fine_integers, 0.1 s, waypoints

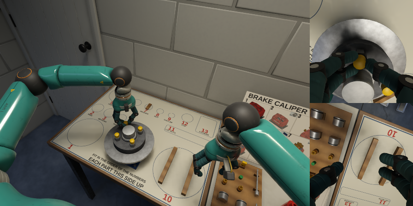R 420 -265 212, -1 0 -100, -37 93 0, 52, tips 0 -35 146, 12 34 146, -12 34 147. L 518 106 144, 0 0 -100, 73 -68 0, 8, tips 0 13 145, 12 -13 146, -12 -12 146. Base. Camera 113 -192 710, 68 28 -67, 42 -91 5
42036,-26500,21179,5928,-30780,-34,5217,0,-3546,14590,1151,3406,14640,-1152,3355,14658,51832,10583,14359,28767,12543,-7,848,0,1344,14499,1152,-1276,14642,-1151,-1152,14644,0,0,0

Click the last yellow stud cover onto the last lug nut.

42043,-26502,21186,6008,-30765,42,5288,0,-3548,14584,1152,3488,14632,-1151,3390,14663,52056,10340,14362,28939,12125,-2,0,0,223,14034,1152,-269,14266,-1151,-173,14275,63,25,0
